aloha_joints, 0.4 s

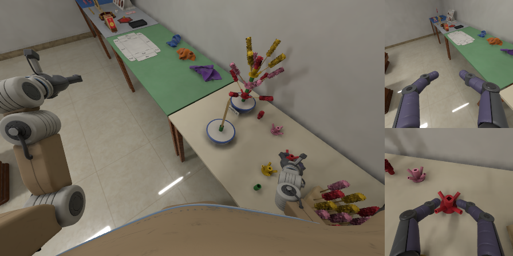R joints -16 8 2 80 37 -18 117, 313 -534 71, 55 -65 -53, -77 -64 0, 31, tips 0 -25 145, 0 23 145. L joints 23 6 6 115 9 -75 80, 564 379 433, 88 18 -44, 15 -98 -10, 41, tips 0 29 146, 0 -28 147. Torso joints 636. Base. Head -7 55. Camera 85 -8 754, 56 -7 -82, -11 -99 0
[0.407, 0.097, 0.098, 2.014, 0.152, -1.315, 1.389, 0.32, 0.000, 0.029, 0.146, 0.000, -0.028, 0.147, -0.284, 0.143, 0.026, 1.399, 0.651, -0.319, 2.038, 0.24, 0.000, -0.025, 0.145, 0.000, 0.023, 0.145, 0.636, 0.000, 0.000, 0.000, -0.115, 0.968]

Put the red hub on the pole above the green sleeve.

[0.406, 0.097, 0.099, 2.017, 0.152, -1.316, 1.389, 0.33, 0.000, 0.029, 0.146, 0.000, -0.029, 0.147, -0.145, 0.162, 0.058, 1.112, 0.575, -0.200, 2.118, 0.19, 0.000, -0.020, 0.146, 0.000, 0.020, 0.146, 0.636, 0.000, 0.000, 0.000, -0.115, 0.968]
